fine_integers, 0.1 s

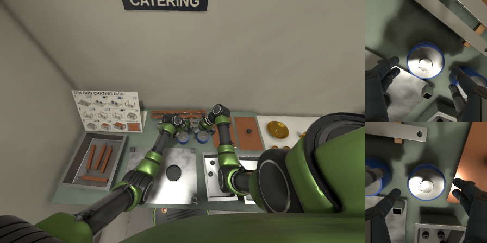R 489 -263 75, 0 0 -100, -3 -100 0, 99, tips 0 -58 146, 12 58 147, -12 58 147. L 518 -132 76, -1 0 -100, 23 -97 0, 98, tips 0 58 146, 12 -57 147, -12 -58 147. Base. Camera 101 -19 930, 51 -13 -85, -25 -97 0
48886,-26331,7528,31409,-407,-56,9856,0,-5796,14572,1152,5755,14671,-1151,5785,14667,51828,-13163,7599,-31178,-3700,105,9846,0,5803,14577,1151,-5740,14684,-1152,-5767,14701,0,0,0

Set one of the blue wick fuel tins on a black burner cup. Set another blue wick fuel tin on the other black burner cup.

48921,-26298,5045,31410,-407,-40,9207,0,-5567,14590,1152,5533,14724,-1152,5563,14720,51830,-13116,5016,-31200,-3708,-17,9211,0,5529,14595,1151,-5568,14737,-1151,-5517,14722,6,1,0
